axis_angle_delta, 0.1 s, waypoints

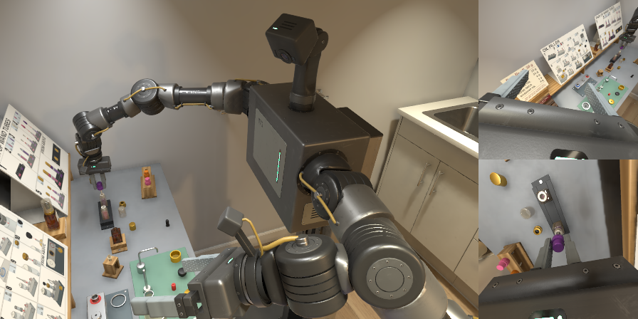R 639 -459 124, 0 0 -100, 100 -8 0, 23. L 453 410 558, 77 -49 -42, -63 -69 -36, 110. Base. Camera 464 736 978, -27 -79 -55, -95 30 3

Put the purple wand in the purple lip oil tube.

right position: 0.1 0.0 -3.4; rotation: -0.81 -0.58 -0.12 0.6; gripper: 0.0
left position: 0.0 0.1 0.0
base: 0.0 0.0 0.0
